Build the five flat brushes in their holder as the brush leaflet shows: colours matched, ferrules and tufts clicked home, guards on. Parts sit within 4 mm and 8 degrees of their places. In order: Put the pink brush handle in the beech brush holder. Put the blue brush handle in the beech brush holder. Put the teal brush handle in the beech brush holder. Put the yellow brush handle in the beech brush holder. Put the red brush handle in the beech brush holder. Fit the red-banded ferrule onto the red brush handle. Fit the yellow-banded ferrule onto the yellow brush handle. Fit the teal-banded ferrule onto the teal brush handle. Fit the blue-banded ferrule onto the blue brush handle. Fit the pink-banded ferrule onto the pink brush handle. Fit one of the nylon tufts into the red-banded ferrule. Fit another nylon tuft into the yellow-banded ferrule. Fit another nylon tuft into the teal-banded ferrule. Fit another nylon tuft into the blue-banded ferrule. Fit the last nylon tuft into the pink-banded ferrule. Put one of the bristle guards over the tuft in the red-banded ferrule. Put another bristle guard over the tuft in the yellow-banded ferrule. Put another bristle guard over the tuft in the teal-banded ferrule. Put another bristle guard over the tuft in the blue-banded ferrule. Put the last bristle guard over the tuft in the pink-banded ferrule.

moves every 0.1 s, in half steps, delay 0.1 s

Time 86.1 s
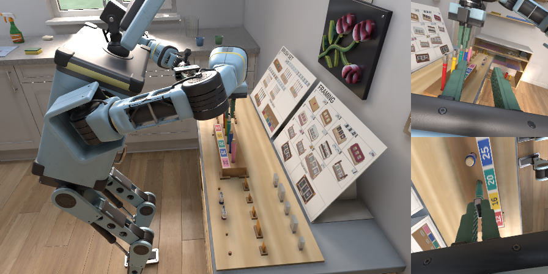C534 R519637487499600501400499493008e498578413 L485624543532496405405499468036e407604638

R500510500
R500504500
hold
R498498499
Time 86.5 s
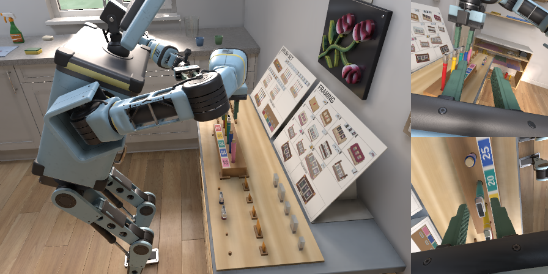C534 R519638487499600501400499493033e498579413 L485624543532496405405499468036e407604638

R499482494
R498466482
R492470450e481482452
R487486418e472488422
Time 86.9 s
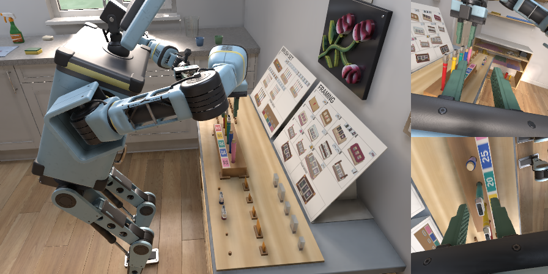C534 R518633482499600501400499492033e496576408 L485624543532496405405499468036e407604638

R485496402
R487500399
R486500400
R485500402
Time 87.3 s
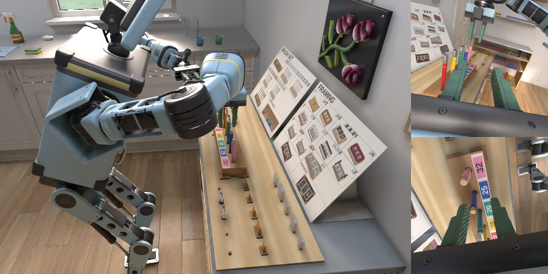C534 R515633460499600501400499493033e488578387 L485624543532496405405499468036e407604638

R486500400
R486502400e441516422
R486512403e440522428
R486526408e441530436
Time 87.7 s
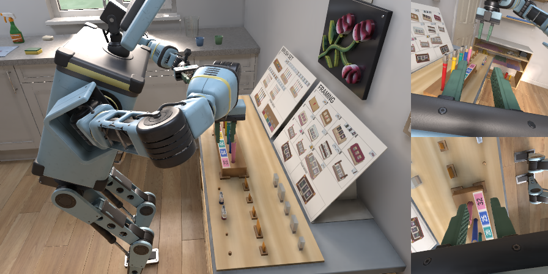C534 R512634438499600501400499493033e475583370 L485624543532496405405499468036e407604638

R488548416
R491566430
R493582448
R496588466
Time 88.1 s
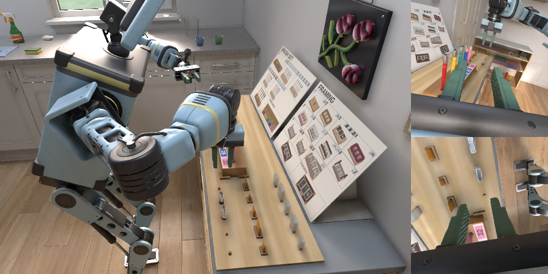C534 R509648422498600501400499493033e465592359 L485624543532496405405499468036e407604638

R498582482
R498568492
R499548497e501508498
R498532499
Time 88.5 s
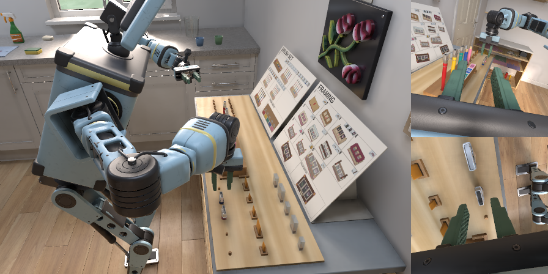C534 R508663419498600500400498493033e464597358 L485624543532496405405499468036e407604638

R500514500
hold
hold
R500512500
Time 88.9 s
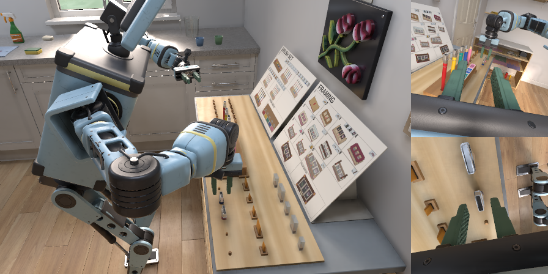C534 R508665419499600500400499493033e464598358 L485624543532496405405499468036e407604638

R500522500
R500522500
R500516500
R502510501
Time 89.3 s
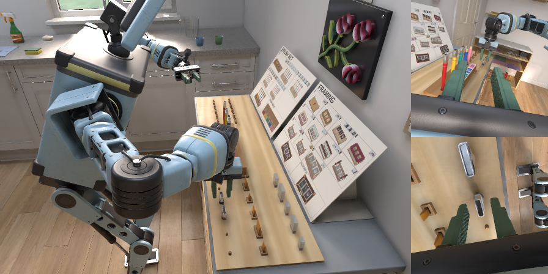C534 R508669419498600500400498493033e464599358 L485624543532496405405499468036e407604638

R502506501
hold
hold
R498500499500500500467
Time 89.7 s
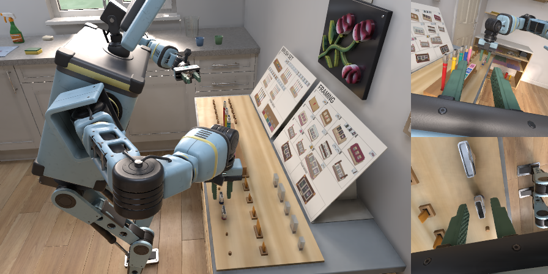C534 R508670419499600500400499493033e465599358 L485624543532496405405499468036e407604638

hold
hold
hold
hold
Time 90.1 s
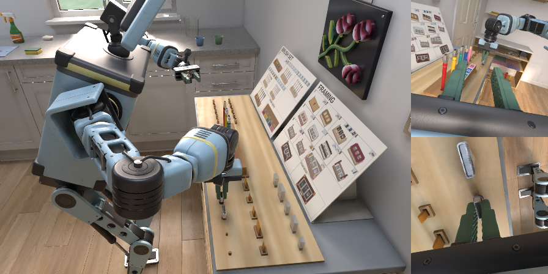C534 R508670419499600500400499493008e464599358 L485624543532496405405499468036e407604638

hold
R500496500
R500478500
R502456501
R502430504
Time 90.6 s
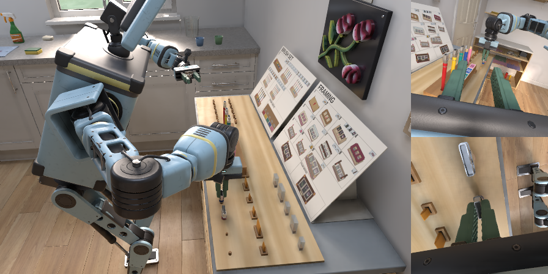C534 R508665419499600500400499493008e464598358 L485624543532496405405499468036e407604638

R502412508
R504406517e506462509
R505408529e520458520
R510416547e534456532
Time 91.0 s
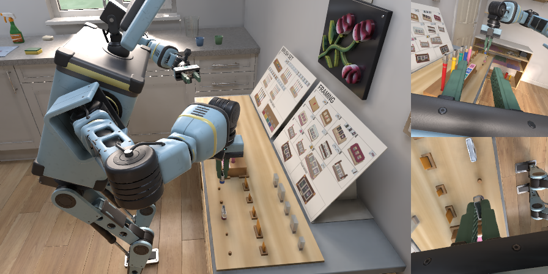C534 R509645423499600501400499493008e465591360 L485624543532496405405499468036e407604638

R512430563e544454543
R517448577
R519468588
R520486594
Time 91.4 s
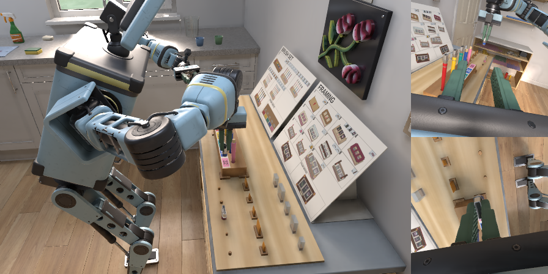C534 R513633440498600500400498493008e477582372 L485624543532496405405499468036e407604638

R521498597
R521502597e552480579
R519502593
R516502582
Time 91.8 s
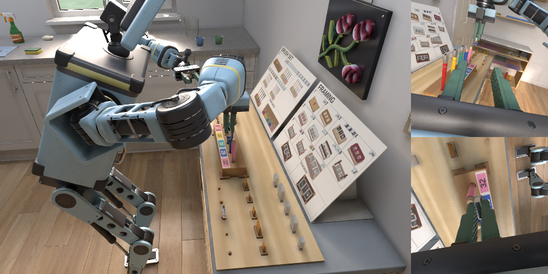C534 R518633461498600500400498493008e489578390 L485624543532496405405499468036e407604638

R513502568
R510502547
R508502529
R503500514
